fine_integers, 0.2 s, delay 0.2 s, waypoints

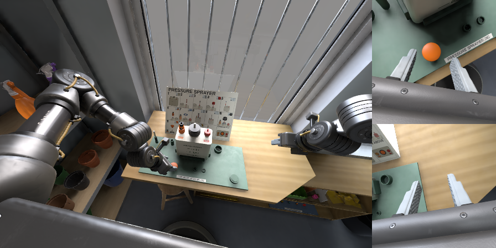R 507 -321 233, 51 1 -86, 2 -100 0, 48. L 400 141 99, 37 -29 -88, -63 -78 0, 60. Base. Camera 129 14 685, 67 12 -73, 18 -98 0
50672,-32088,23313,-30244,-235,-8371,4773,40009,14144,9858,27364,-9686,6901,6007,0,0,0

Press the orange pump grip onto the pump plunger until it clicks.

50713,-32090,23344,-30246,-229,-8370,4773,39711,14491,8017,27665,-8541,7346,6007,73,0,-1
